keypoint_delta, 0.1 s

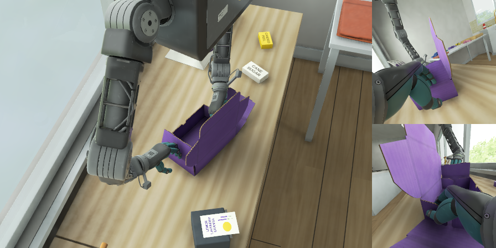R 131 1422 1116, 44 71 -55, -62 -20 -76, 0, tips 27 45 122, 21 55 125, 4 51 125, -12 47 121. L -77 1369 913, 45 87 22, -52 45 -73, 44, tips 15 -18 124, 21 -76 126, 4 -78 125, -13 -76 122. Base. Camera 1455, -2 78 62, 100 2 0

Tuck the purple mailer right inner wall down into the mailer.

R497507501501498499501499499t494528484i498479490m501491495r500498499 L522495524495504493506494508t500505500i500496500m500491500r500495500
